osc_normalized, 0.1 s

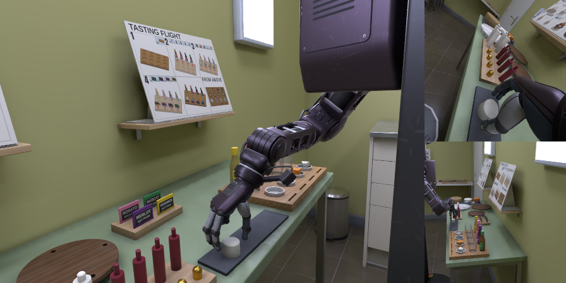R 204 164 890, 0 0 -100, 7 100 0, 51, tips 13 8 105, 20 71 106, 5 71 105, -9 34 56, -18 33 50. Base. Camera -220 428 1178, 86 -47 -18, -48 -87 -4

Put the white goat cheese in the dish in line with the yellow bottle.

[0.000, 0.000, 0.000, 0.000, 0.000, 0.000, -0.26, 0.000, 0.000, 0.000, 0.000, 0.000, 0.000, 0.000, 0.000, 0.000, 0.000, 0.000, 0.000, 0.000, 0.000, 0.000, 0.000, 0.000, 0.000]
